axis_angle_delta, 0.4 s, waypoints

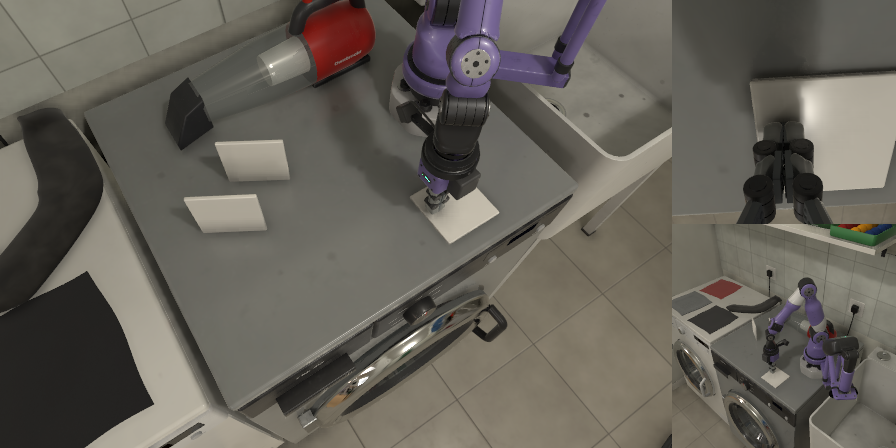R 205 27 19, -2 2 -100, -71 70 3, 0. Camera 573 -28 615, -45 -12 -88, -22 98 -2

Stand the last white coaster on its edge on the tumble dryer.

position: 5.3 -1.4 -0.3; rotation: 0.03 0.37 -0.93 0.6
